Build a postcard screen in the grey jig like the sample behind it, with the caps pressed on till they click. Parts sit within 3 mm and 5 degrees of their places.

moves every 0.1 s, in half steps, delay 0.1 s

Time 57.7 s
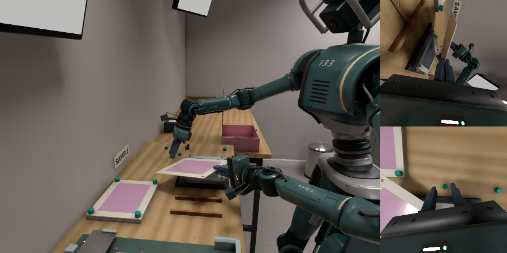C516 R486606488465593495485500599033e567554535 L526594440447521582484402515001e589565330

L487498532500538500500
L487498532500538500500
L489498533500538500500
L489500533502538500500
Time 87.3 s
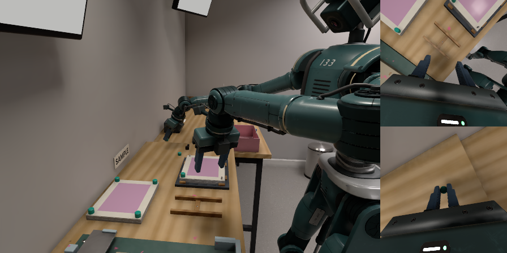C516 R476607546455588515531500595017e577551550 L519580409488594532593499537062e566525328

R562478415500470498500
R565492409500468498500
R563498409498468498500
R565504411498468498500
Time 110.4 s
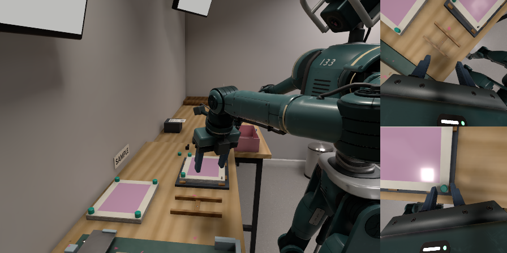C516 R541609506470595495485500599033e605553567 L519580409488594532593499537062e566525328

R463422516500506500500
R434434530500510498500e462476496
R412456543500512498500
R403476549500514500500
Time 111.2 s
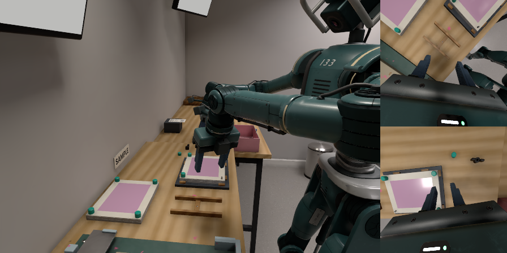C516 R510595521471596500501500600033e589549561 L519580409488594532593500537062e566525328

R420550544502512502500
R431550538502510502500
R451540527500508502500
R471526518
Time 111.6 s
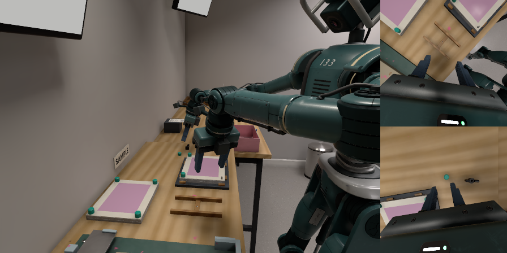C516 R495604529471596503509500600033e581551554 L519580409488594532593500537062e566525328

R486514510502502502500
hold
hold
hold
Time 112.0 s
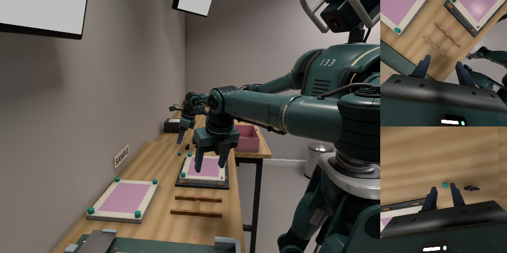C516 R492607530470595503510500599033e580552552 L519580409488594532593500537062e566525328

R500502500
R500504500
R500514500
R500528500
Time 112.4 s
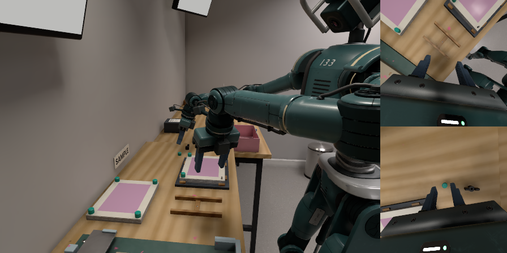C516 R492608530470595503510500599033e580552552 L519580409488594532593499537062e566525328

R500552498500502498500
R498568498
R498558498
R500540500
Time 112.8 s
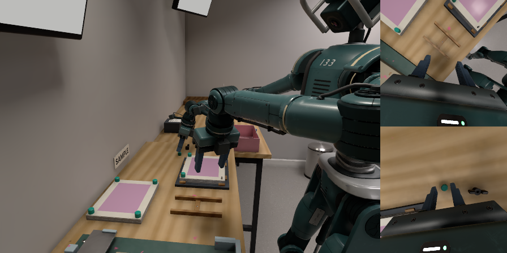C516 R492620530472596504511500599033e580556549 L519580409488594532593499537062e566525328

R500518500
hold
hold
R500500500500500500467
hold
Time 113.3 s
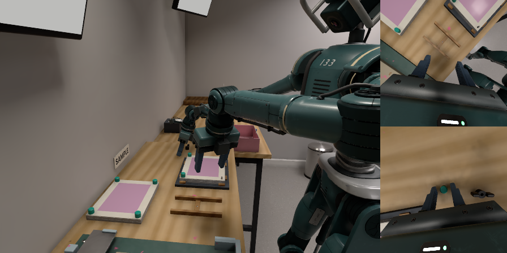C516 R492622530471596504511500599033e580557548 L519580409488594532593499537062e566525328

hold
hold
hold
hold
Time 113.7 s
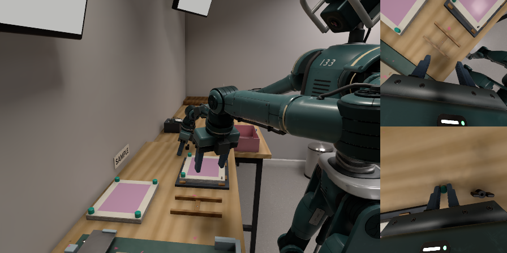C516 R492622530471596504511500599017e580557548 L519580409488594532593499537062e566525328

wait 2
R500486500
R500468498502498500500
R505442493500496500500
R511424482500494500500
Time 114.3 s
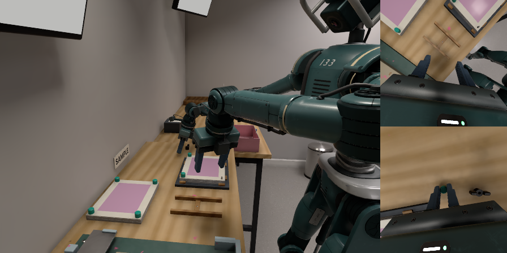C516 R492616529471596504510499600017e580555550 L519580409488594532593499537062e566525328

R528426454500486502500
R545442424500476502500
R555462408498472500500
R559474400498470498500
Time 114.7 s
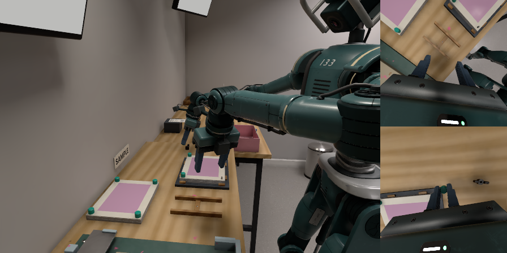C516 R500602516469595499496499600017e583552555 L519580409488594532593499537062e566525328

R561484396498468498500
R559490394500468500500
R559496394500468500500
R559500396500468498500
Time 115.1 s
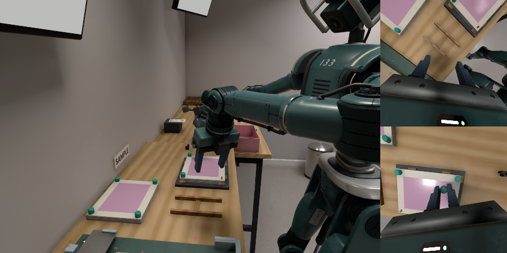C516 R513599494470595492473499596017e582554553 L519580409488594532593499537062e566525328

R559502396498468498500
R559504398500470498500
R559510398500470500500
R559514398500470500500
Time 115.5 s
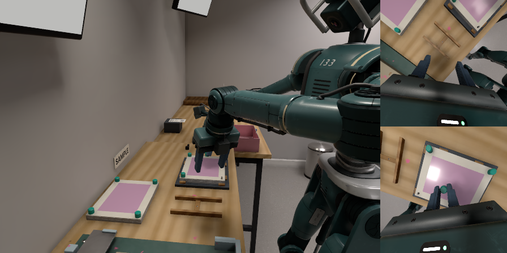C516 R526600473473595486452500588017e578558546 L519580409488594532593499537062e566525328

R553522407500472500500
R545530422500476498500
R528534454498484498500
R511530482
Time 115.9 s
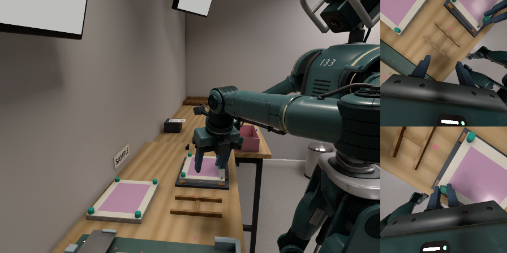C516 R535605457476595481438500578017e575563537 L519580409488594532593499537062e566525328

R500518498
R500508500
hold
R500502500
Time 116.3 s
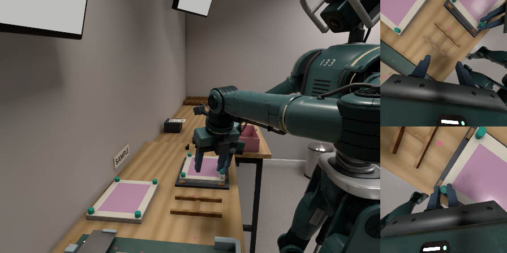C516 R535608456476595481438501578017e576564537 L519580409488594532593499537062e566525328

hold
hold
hold
R500508500502500502500
R500516500
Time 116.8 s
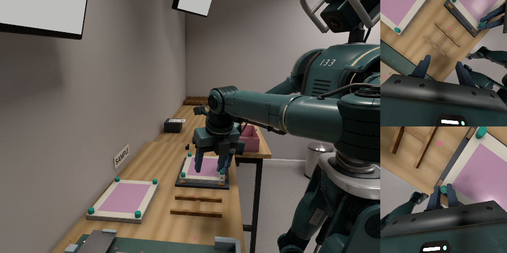C516 R535609456476595481438500578017e576564537 L519580409488594532593499537062e566525328

R500522500
R500524502
R502528502
R504532503
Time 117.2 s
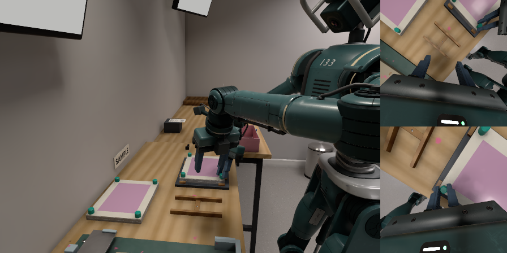C516 R535613456475595481438499578017e577566537 L519580409488594532593500537062e566525328

R506534503
R505540505
R503536505
R503538505
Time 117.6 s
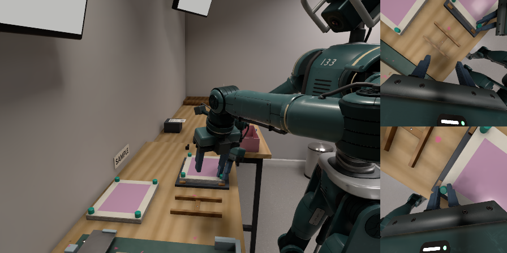C516 R535614456474594480437499578017e578566537 L519580409487594532593500537062e566525328

hold
R503538505503500494500
hold
hold
R502516502
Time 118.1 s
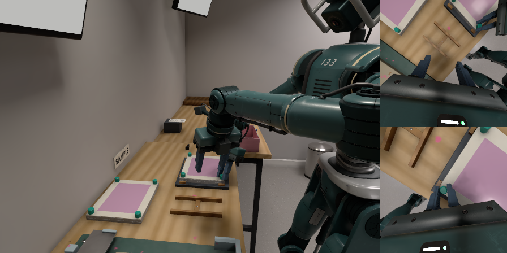C516 R535614456474595480437499578017e578566537 L519580409487594532593500537062e566525328

R500496500
R500492500
R500490500
hold
